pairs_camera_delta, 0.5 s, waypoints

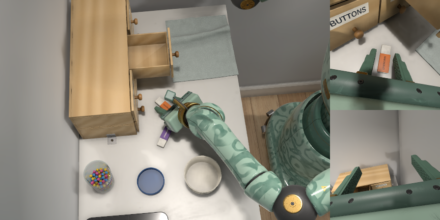R 33 -444 959, -97 10 24, -1 -94 35, 110. L -1 -15 1212, -50 -21 84, 71 -65 27, 38. Camera 1119, -4 -40 -91

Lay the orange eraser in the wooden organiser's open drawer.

R: position x=+0 y=+0 z=+0 | L: position x=+0 y=+0 z=+1 rotation rx=-12.7 ry=+11.7 rz=-5.2
